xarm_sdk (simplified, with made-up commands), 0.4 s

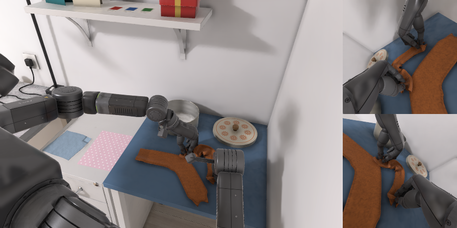R 508 -318 16, 3 1 -100, 94 35 3, 0, tips 14 39 125, 22 51 126, 4 51 125, -13 47 121, -27 49 110. L 561 -178 16, 2 -3 -100, -53 85 -3, 0, tips 15 -37 125, 22 -50 126, 4 -49 125, -13 -47 122, -27 -49 109. Base. Camera -32 -460 681, 69 41 -60, 52 -86 0
right.set_servo_cartesian([508.4, -318.1, 16.1, 178.2, 0.1, 110.4])
right.set_gripper_position(0)
right.move_thumb(14.3, 39.2, 125.2)
right.move_index(22.0, 50.6, 125.8)
right.move_middle(3.6, 50.8, 125.2)
right.move_ring(-12.9, 47.5, 121.5)
right.move_little(-27.2, 48.8, 109.6)
left.set_servo_cartesian([561.1, -177.6, 15.9, -178.2, 0.1, -148.1])
left.set_gripper_position(0)
left.move_thumb(14.8, -37.1, 124.8)
left.move_index(21.6, -50.3, 125.6)
left.move_middle(4.0, -49.1, 125.2)
left.move_ring(-12.8, -46.9, 121.7)
left.move_little(-27.3, -49.0, 109.5)
base.move(0.0, 0.0, 0.0)

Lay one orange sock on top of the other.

right.set_servo_cartesian([513.6, -313.6, 42.7, 178.4, -0.1, 113.5])
right.set_gripper_position(4)
right.move_thumb(16.3, 56.9, 119.2)
right.move_index(20.4, 41.0, 122.5)
right.move_middle(4.1, 46.4, 122.8)
right.move_ring(-12.9, 48.3, 121.4)
right.move_little(-27.8, 49.6, 109.5)
left.set_servo_cartesian([565.2, -165.0, 42.2, -177.5, -0.3, -150.0])
left.move_thumb(16.8, -55.3, 118.4)
left.move_index(20.4, -41.0, 121.6)
left.move_middle(4.3, -45.4, 123.3)
left.move_ring(-12.8, -47.1, 121.7)
left.move_little(-27.4, -49.2, 109.5)
